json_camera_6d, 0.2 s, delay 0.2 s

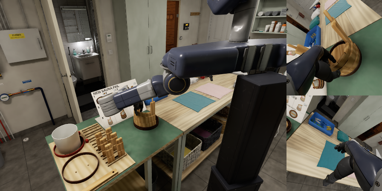R 453 -136 1156, 4 89 45, -49 -37 79, 96, tips 15 -12 123, 21 106 124, 4 106 125, -13 107 122, -28 104 102. L -33 127 1156, 1 89 45, -62 36 -70, 14, tips 15 -26 124, 15 -68 125, 7 -42 72, -10 -41 64, -22 -40 58. Base. Camera 1645, -4 -89 -45
{"right": {"position": [0.453, -0.136, 1.156], "rotation": [-0.870, 0.252, -0.423, -0.491, -0.372, 0.788], "gripper": 0.096, "thumb": [0.015, -0.012, 0.123], "index": [0.021, 0.106, 0.124], "middle": [0.004, 0.106, 0.125], "ring": [-0.013, 0.107, 0.122], "little": [-0.028, 0.104, 0.102]}, "left": {"position": [-0.033, 0.127, 1.156], "rotation": [0.785, 0.271, -0.556, -0.619, 0.358, -0.699], "gripper": 0.014, "thumb": [0.015, -0.026, 0.124], "index": [0.015, -0.068, 0.125], "middle": [0.007, -0.042, 0.072], "ring": [-0.010, -0.041, 0.064], "little": [-0.022, -0.040, 0.058]}, "base": [0.000, 0.000, 0.000]}

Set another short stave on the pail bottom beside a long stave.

{"right": {"position": [0.453, -0.136, 1.156], "rotation": [-0.870, 0.253, -0.422, -0.491, -0.373, 0.788], "gripper": 0.096, "thumb": [0.015, -0.012, 0.123], "index": [0.021, 0.106, 0.124], "middle": [0.004, 0.106, 0.125], "ring": [-0.013, 0.107, 0.122], "little": [-0.028, 0.104, 0.102]}, "left": {"position": [-0.033, 0.109, 1.147], "rotation": [0.791, 0.267, -0.551, -0.612, 0.360, -0.704], "gripper": 0.014, "thumb": [0.015, -0.026, 0.124], "index": [0.015, -0.067, 0.125], "middle": [0.007, -0.043, 0.074], "ring": [-0.010, -0.041, 0.066], "little": [-0.021, -0.040, 0.059]}, "base": [0.000, 0.000, 0.000]}
